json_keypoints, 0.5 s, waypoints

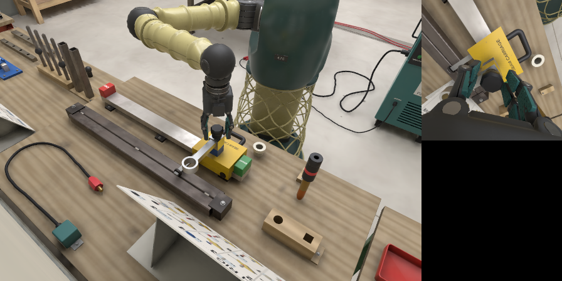R 792 -98 1025, 1 2 -100, -41 91 1, 55. Base. Camera 1385 93 1611, -66 -24 -71, -35 94 1
{"arm": {"points": [790.9, -100.7, 1145.0, 807.3, -132.4, 1024.5, 776.6, -64.3, 1025.5]}, "base": [0.0, 0.0, 0.000]}

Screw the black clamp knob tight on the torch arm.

{"arm": {"points": [790.7, -100.7, 1145.0, 799.6, -120.6, 1024.7, 784.3, -76.4, 1025.3]}}
